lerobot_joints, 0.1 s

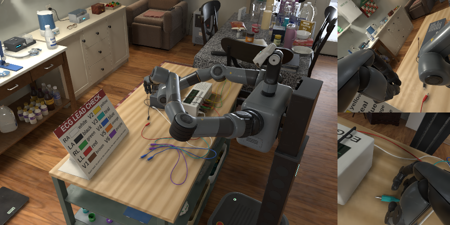R joints 97 13 -124 41 -42 98 34, 539 -40 15, 13 -29 -95, -99 -11 -10, 12, tips 17 26 108, 26 66 109, 6 44 75, -13 40 66. L joints 85 81 -67 116 85 -51 30, 618 140 289, 16 -10 -98, -84 51 -19, 0, tips 16 -41 122, 24 -52 125, 6 -51 125, -13 -52 121. Torso joints 572. Base. Camera -229 1270 1129, 45 -69 -57, -84 -55 0
{"right_j1.pos": 96.6, "right_j2.pos": 12.5, "right_j3.pos": -123.9, "right_j4.pos": 41.3, "right_j5.pos": -42.4, "right_j6.pos": 98.2, "right_j7.pos": 33.8, "right_grip.pos": 12, "right_thumb_x.pos": 17.1, "right_thumb_y.pos": 26.5, "right_thumb_z.pos": 107.7, "right_index_x.pos": 25.7, "right_index_y.pos": 65.7, "right_index_z.pos": 108.8, "right_middle_x.pos": 5.6, "right_middle_y.pos": 43.7, "right_middle_z.pos": 75.0, "right_ring_x.pos": -13.1, "right_ring_y.pos": 40.0, "right_ring_z.pos": 66.3, "left_j1.pos": 85.5, "left_j2.pos": 80.9, "left_j3.pos": -67.0, "left_j4.pos": 115.7, "left_j5.pos": 85.1, "left_j6.pos": -50.7, "left_j7.pos": 30.4, "left_grip.pos": 0, "left_thumb_x.pos": 15.7, "left_thumb_y.pos": -41.3, "left_thumb_z.pos": 122.3, "left_index_x.pos": 23.9, "left_index_y.pos": -51.7, "left_index_z.pos": 124.7, "left_middle_x.pos": 5.6, "left_middle_y.pos": -51.1, "left_middle_z.pos": 124.6, "left_ring_x.pos": -13.0, "left_ring_y.pos": -51.7, "left_ring_z.pos": 121.0, "t1.pos": 571.9, "forward.pos": 0.0, "left.pos": 0.0, "turn_left.pos": 0.0}

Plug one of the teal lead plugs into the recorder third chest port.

{"right_j1.pos": 96.1, "right_j2.pos": 12.4, "right_j3.pos": -124.0, "right_j4.pos": 41.1, "right_j5.pos": -42.6, "right_j6.pos": 97.8, "right_j7.pos": 33.7, "right_grip.pos": 13, "right_thumb_x.pos": 17.0, "right_thumb_y.pos": 26.6, "right_thumb_z.pos": 107.7, "right_index_x.pos": 25.1, "right_index_y.pos": 66.2, "right_index_z.pos": 109.4, "right_middle_x.pos": 5.6, "right_middle_y.pos": 43.7, "right_middle_z.pos": 74.4, "right_ring_x.pos": -13.2, "right_ring_y.pos": 40.4, "right_ring_z.pos": 66.2, "left_j1.pos": 85.5, "left_j2.pos": 80.9, "left_j3.pos": -67.0, "left_j4.pos": 115.7, "left_j5.pos": 85.1, "left_j6.pos": -50.7, "left_j7.pos": 30.4, "left_grip.pos": 0, "left_thumb_x.pos": 15.7, "left_thumb_y.pos": -42.4, "left_thumb_z.pos": 121.4, "left_index_x.pos": 23.9, "left_index_y.pos": -50.1, "left_index_z.pos": 124.4, "left_middle_x.pos": 5.6, "left_middle_y.pos": -50.6, "left_middle_z.pos": 123.7, "left_ring_x.pos": -12.6, "left_ring_y.pos": -51.7, "left_ring_z.pos": 121.0, "t1.pos": 571.9, "forward.pos": 0.1, "left.pos": 0.0, "turn_left.pos": 0.0}
